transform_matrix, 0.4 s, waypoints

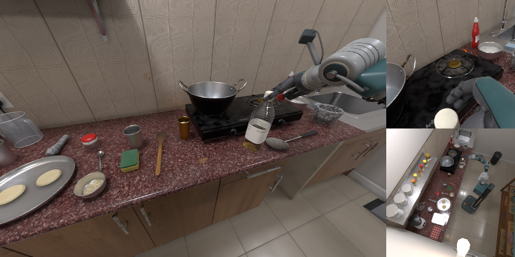R 627 -277 1115, 43 51 -75, 76 -64 1, 64, tips 15 7 124, 23 86 125, 6 87 125, -10 40 66, -22 39 60. Base. Head 2 35. Camera 141 -1 1295, 82 3 -58, 4 -100 0
matrix: 0.477 0.765 0.433 0.627 0.573 -0.644 0.507 -0.277 0.666 0.006 -0.746 1.115; gripper: 0.064; thumb: 0.015 0.007 0.124; index: 0.023 0.086 0.125; middle: 0.006 0.087 0.125; ring: -0.010 0.040 0.066; little: -0.022 0.039 0.060
base: 0.000 0.000 0.000
head: 0.040 0.611

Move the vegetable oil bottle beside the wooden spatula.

gripper: 0.051; thumb: 0.015 0.013 0.124; index: 0.023 0.078 0.125; middle: 0.006 0.079 0.125; ring: -0.011 0.040 0.066; little: -0.021 0.039 0.060
